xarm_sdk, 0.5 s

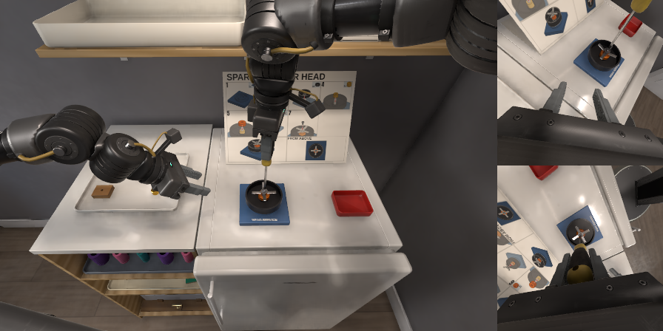R 524 55 229, 0 0 -100, -100 7 0, 33. L 473 216 125, 43 -51 -74, -76 -65 0, 50. Base. Head 12 46. Camera 129 17 589, 67 14 -73, 21 -98 0
right.set_servo_cartesian([523.7, 54.6, 229.2, -179.9, -0.1, -94.0])
right.set_gripper_position(254)
left.set_servo_cartesian([472.7, 216.1, 125.4, 179.7, -42.0, -49.3])
left.set_gripper_position(390)
base.move(0.0, 0.0, 0.0)
head.move(11.9, 46.5)

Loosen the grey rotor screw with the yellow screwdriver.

right.set_servo_cartesian([523.2, 55.1, 222.6, -179.9, -0.1, -94.0])
right.set_gripper_position(0)
left.set_servo_cartesian([472.6, 216.0, 125.5, 179.7, -42.0, -49.3])
base.move(0.2, 0.0, 0.0)
head.move(11.8, 46.5)
